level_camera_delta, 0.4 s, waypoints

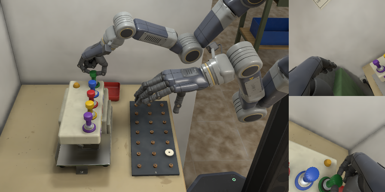R -161 670 974, 0 100 1, -97 0 23, 11, tips 18 28 106, 18 65 107, 7 44 69, -10 40 61, -21 39 55. L 55 523 641, -47 88 -7, 87 47 13, 96, tips 15 12 123, 21 -106 124, 4 -106 125, -13 -107 122, -28 -104 102. Base. Camera 1661, 2 62 79, 100 -4 0

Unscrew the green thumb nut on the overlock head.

R498500499499397500489t500505498i501494498m500500496r500500497l500500497 L499500500 B500500500
